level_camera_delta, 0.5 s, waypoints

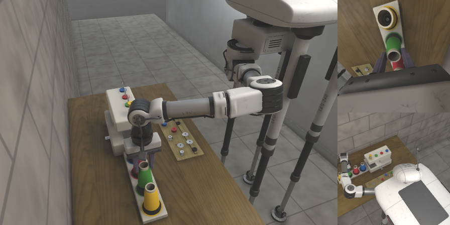R -82 637 577, -1 100 0, -94 -1 -33, 40. Base. Camera 775, 0 58 81, 100 0 0

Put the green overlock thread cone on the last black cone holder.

R500513500500500500498 B500500500
